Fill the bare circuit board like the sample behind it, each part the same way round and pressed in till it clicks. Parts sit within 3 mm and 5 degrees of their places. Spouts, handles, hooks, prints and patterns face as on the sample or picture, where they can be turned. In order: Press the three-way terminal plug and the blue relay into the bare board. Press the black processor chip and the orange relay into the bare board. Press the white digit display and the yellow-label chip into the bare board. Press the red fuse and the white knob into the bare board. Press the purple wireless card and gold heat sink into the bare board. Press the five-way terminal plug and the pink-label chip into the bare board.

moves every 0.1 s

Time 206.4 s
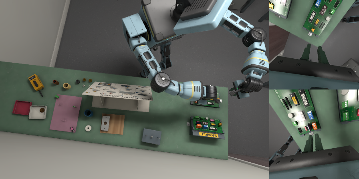C577 R604800302500600501473501404009e530735314 L656784310500600500483501598025e674735385

R470463485500513500500 L470464480
R467463484500513500500e468476491 L472465481
R466463483500514500500e467474494 L476468484
R466463483501514501500e469478496 L481473488
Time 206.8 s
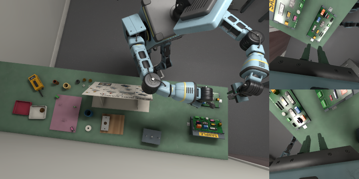C577 R590784295501600501454501411026e515724310 L644769302500600500483500599025e664727375

R466463483500513501500 L487478491
R466465483500513501500 L491485494
R466467483500514500500 L495489496
R466474483500514500500 L498496499
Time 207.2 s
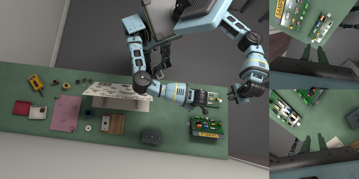C577 R575769288501600501437501422026e502717309 L639762299500600500483500598025e659723372

R466480483500514501500
R466485483500513501500
R466491483500513501500
R467496483500514501500 L500500500
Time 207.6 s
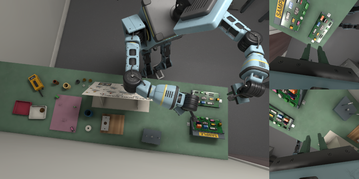C577 R560762281500600501422501437026e490714310 L639761299500600500483500598025e658723372

R470499484499514500500
R472500486499513500500e479498503
R478500489500512500500
R483500492500511500500
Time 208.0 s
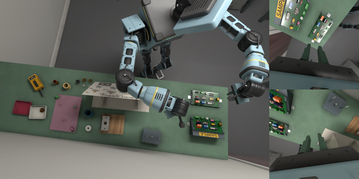C577 R548761275500600500411500454026e482714311 L639761299500600499483501599025e658723372

R488501494500508501500
R494500496500505501500
R498500498500503500500
R499500500
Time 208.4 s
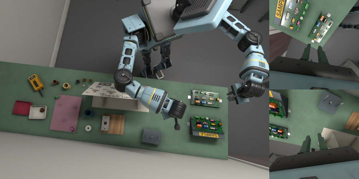C577 R545761273500600500407500462026e480714311 L639761299500600500483500598025e658723372

hold
hold
hold
B500499499
B499497498
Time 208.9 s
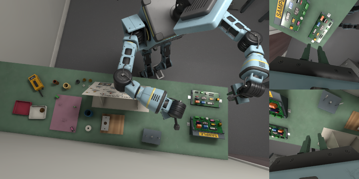C577 R544761273500600500407500462026e479714311 L639761298500600500483500599025e658723372

B499494496
B499492495
B499490493
B498487492
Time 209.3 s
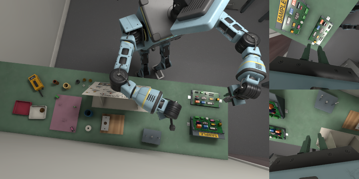C577 R538761272500600500407500464026e474714312 L633761296500600500485500599025e654723369

B498485490
B497483489
B497481487
B497479486
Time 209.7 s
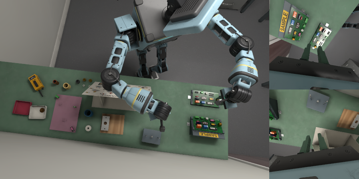C577 R525761271500600500406500467026e463714312 L621761291500600500488500599025e645723364

B497478485
B496476483
B495473482
B495471481
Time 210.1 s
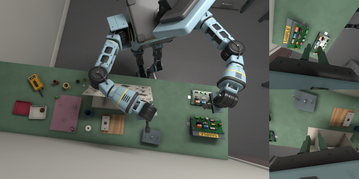C577 R506761270500600500404500472026e448714314 L603761285500600500493500600025e632723357

B495470480
B495469479
B495468478
B495466477
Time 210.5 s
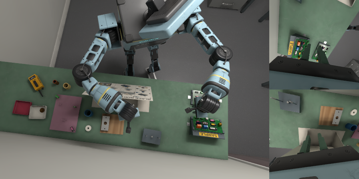C577 R483761270500600500402500478026e427714318 L580761279500600500500500600025e614723349

B494465476
B494463475
B494462474
B494462474
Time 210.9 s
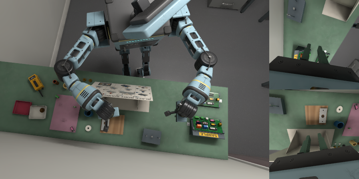C577 R455761272500600500401500486026e404714324 L553761273500600500508500600025e592723340

B493461474
B493461474
B493461473
B493460472
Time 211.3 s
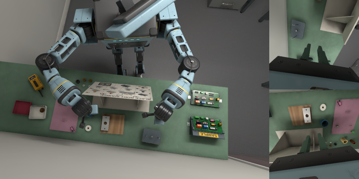C577 R426761276500600500400500494026e380714332 L524761269500600500516500599025e569723334

B493460473
B494459473
B494460473
B493460473
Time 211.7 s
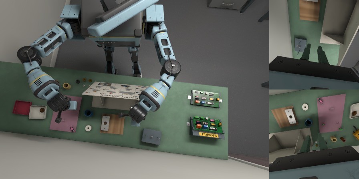C577 R397761283500600500400500502026e355714342 L493761268500600500524500597025e543723328

B493461473
B493461474
B494461474
B494462475
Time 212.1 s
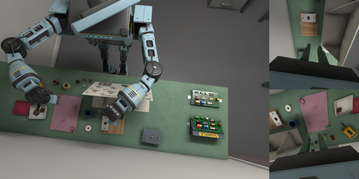C577 R369761292500600500401500510026e332714354 L464761269500600500531500595025e519723325

B494463475
B494465476
B494466477
B494467477
